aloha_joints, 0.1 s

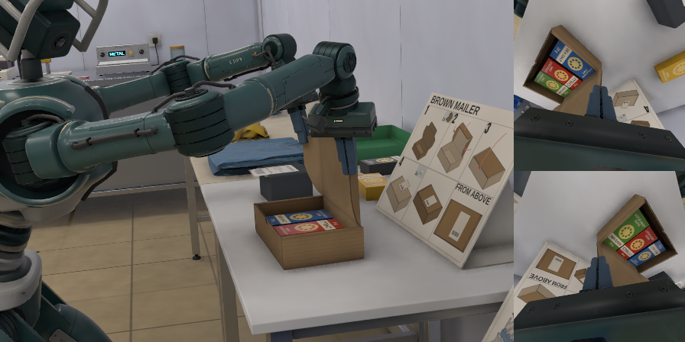R joints 102 37 -88 73 -79 85 -21, 586 -191 993, 17 23 -96, -84 54 -2, 2. L joints 98 29 -82 75 -85 87 -10, 578 120 993, 18 -22 -96, 83 56 3, 2. Torso joints 306. Base. Camera 213 -1439 1302, 16 96 -23, 98 -17 -7
[1.707, 0.510, -1.426, 1.309, -1.487, 1.522, -0.167, 0.02, 1.772, 0.650, -1.542, 1.280, -1.373, 1.480, -0.358, 0.02, 0.306, 0.000, 0.000, 0.000]

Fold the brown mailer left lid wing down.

[1.724, 0.514, -1.451, 1.398, -1.538, 1.508, 0.177, 0.00, 1.799, 0.666, -1.570, 1.389, -1.426, 1.451, -0.007, 0.00, 0.306, 0.000, 0.000, 0.000]
